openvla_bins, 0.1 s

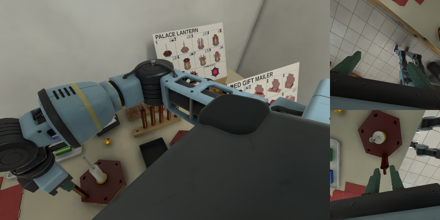R -274 202 416, 0 69 73, 82 41 -39, 24. L -434 326 29, -1 69 72, 71 -51 49, 110. Base. Head -45 46. Camera 1393, 0 -69 -72

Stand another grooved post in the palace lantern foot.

128 125 125 128 128 128 55 128 128 128 128 128 128 255 128 128 128 128 128
